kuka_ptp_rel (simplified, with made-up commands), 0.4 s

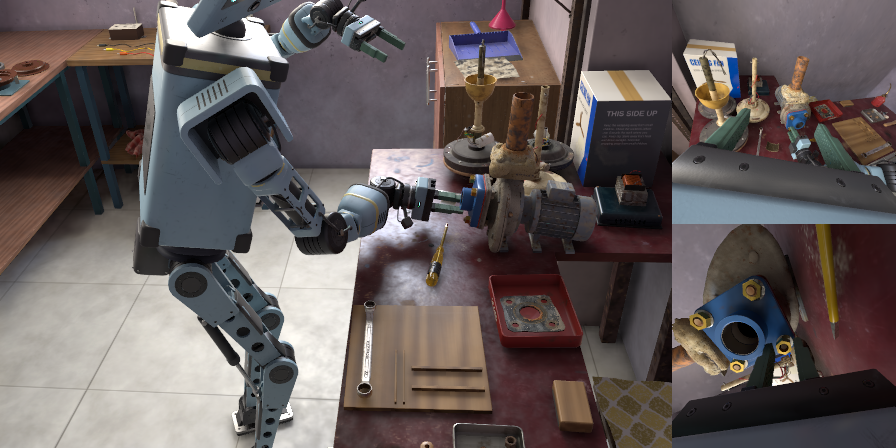R joints 42 -3 -51 66 -66 -69 11, 594 -74 827, 91 -38 -15, -9 19 -98, 27. L joints 65 55 -28 130 -110 58 14, 491 167 1180, 64 -67 -39, -72 -69 0, 90. Torso joints 472. Base. Camera -49 -1456 1773, 18 82 -55, 97 -25 -6

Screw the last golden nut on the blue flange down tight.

R: PTP_REL {A1 2.50, A2 1.91, A3 -5.01, A4 0.11, A5 5.05, A6 -3.14, A7 -34.71}
R: GRIP(33.4)
L: PTP_REL {A1 -0.21, A2 0.01, A3 -0.05, A4 -0.09, A5 -0.02, A6 -0.13, A7 -0.12}
